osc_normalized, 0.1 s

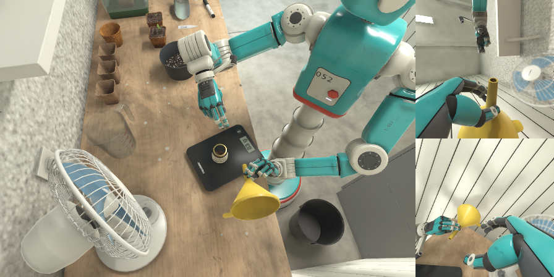R 372 -154 277, 1 47 -88, 77 56 31, 43, tips 10 5 83, 15 58 83, 4 58 83, -7 27 44, -14 26 39. L 419 -40 162, 96 -24 13, 20 29 -94, 13, tips 11 -18 82, 16 -41 83, 4 -41 83, -7 -27 37, -15 -27 34. Camera 621 9 738, -35 -30 -89, -60 80 -3

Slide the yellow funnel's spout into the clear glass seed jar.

[0.004, 0.014, 0.030, -0.006, -0.019, 0.048, -0.37, 0.000, 0.000, 0.000, 0.000, 0.000, 0.000, 0.000, 0.000, 0.000, 0.000, 0.000, 0.000, 0.000, 0.000, 0.000, -0.024, -0.009, 0.004, 0.084, -0.069, -0.007, 1.00, 0.000, 0.000, 0.000, 0.000, 0.000, 0.000, 0.000, 0.000, 0.000, 0.000, -0.006, -0.002, 0.000, 0.000, 0.000]
